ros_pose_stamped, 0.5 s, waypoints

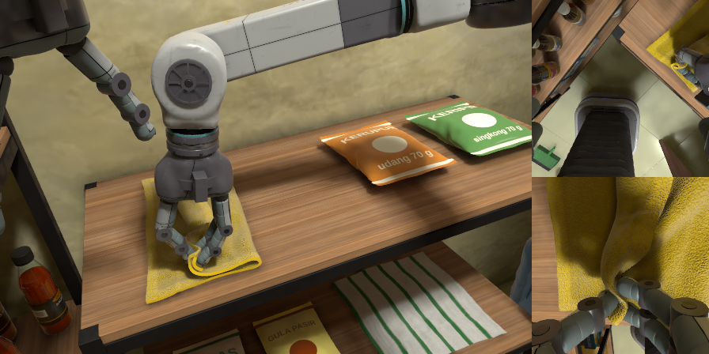R 591 -208 891, 9 12 -99, -63 -76 -15, 0, tips 0 -10 146, 12 5 148, -12 5 147. L 558 -73 1102, 0 0 -100, 0 -100 0, 126, tips 0 75 145, 12 -74 147, -12 -74 147. Camera 270 80 1244, 48 -71 -51, -85 -52 -9
right_pose: {position: {x: 0.5906, y: -0.2076, z: 0.8914}, orientation: {x: -0.938, y: 0.338, z: -0.024, w: 0.071}}
right_gripper: {position: 0.0000}
right_thumb: {thumb_x: 0.0000, thumb_y: -0.0104, thumb_z: 0.1463}
right_index: {index_x: 0.0115, index_y: 0.0051, index_z: 0.1475}
right_middle: {middle_x: -0.0115, middle_y: 0.0051, middle_z: 0.1473}
left_pose: {position: {x: 0.5579, y: -0.0730, z: 1.1024}, orientation: {x: -1.000, y: 0.000, z: 0.001, w: 0.001}}
left_gripper: {position: 0.1261}
left_thumb: {thumb_x: 0.0000, thumb_y: 0.0751, thumb_z: 0.1454}
left_index: {index_x: 0.0115, index_y: -0.0741, index_z: 0.1465}
left_middle: {middle_x: -0.0115, middle_y: -0.0741, middle_z: 0.1465}

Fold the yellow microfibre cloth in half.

right_pose: {position: {x: 0.5845, y: -0.2141, z: 0.8959}, orientation: {x: -0.939, y: 0.337, z: -0.024, w: 0.071}}
right_gripper: {position: 0.0005}
right_thumb: {thumb_x: 0.0000, thumb_y: 0.0152, thumb_z: 0.1325}
right_index: {index_x: 0.0115, index_y: -0.0145, index_z: 0.1369}
right_middle: {middle_x: -0.0115, middle_y: -0.0144, middle_z: 0.1368}
left_pose: {position: {x: 0.5576, y: -0.0731, z: 1.1023}, orientation: {x: -1.000, y: 0.000, z: 0.001, w: 0.001}}
